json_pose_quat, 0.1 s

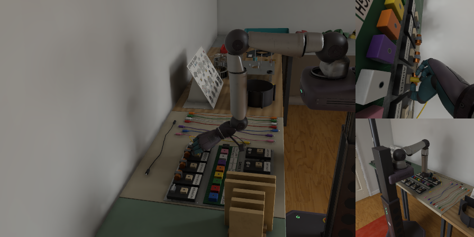R 578 91 39, 66 -29 -69, 49 86 10, 14, tips 18 26 107, 17 68 108, 7 43 73, -10 40 67, -22 39 58. Base. Camera 279 1360 885, 25 -85 -46, -97 -25 -6
{"arm": {"position": [0.578, 0.091, 0.039], "rotation": [0.387, 0.255, 0.884, -0.053], "gripper": 0.014, "thumb": [0.018, 0.026, 0.107], "index": [0.017, 0.068, 0.108], "middle": [0.007, 0.043, 0.073], "ring": [-0.010, 0.040, 0.067], "little": [-0.022, 0.039, 0.058]}, "base": [0.000, 0.000, 0.000]}

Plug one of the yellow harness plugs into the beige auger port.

{"arm": {"position": [0.576, 0.093, 0.049], "thumb": [0.017, 0.026, 0.107], "index": [0.017, 0.067, 0.108], "middle": [0.006, 0.044, 0.076], "ring": [-0.010, 0.041, 0.068], "little": [-0.021, 0.040, 0.058]}}
